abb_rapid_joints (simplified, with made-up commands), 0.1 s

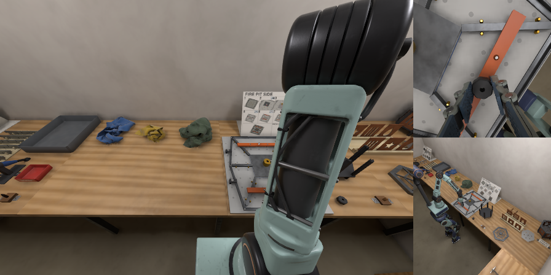R joints -4 21 -43 134 27 33 168, 307 -195 915, 0 -1 -100, -75 -67 0, 34. Torso joints 370. Base. Camera 2 134 1512, 73 0 -69, 0 -100 0
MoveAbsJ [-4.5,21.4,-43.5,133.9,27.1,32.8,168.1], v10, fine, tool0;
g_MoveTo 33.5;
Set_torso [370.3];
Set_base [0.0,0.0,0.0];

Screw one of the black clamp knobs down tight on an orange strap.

MoveAbsJ [-3.8,21.1,-42.8,134.2,27.8,32.7,166.9], v30, fine, tool0;
g_MoveTo 48.7;
Set_base [0.0,-0.1,0.0];
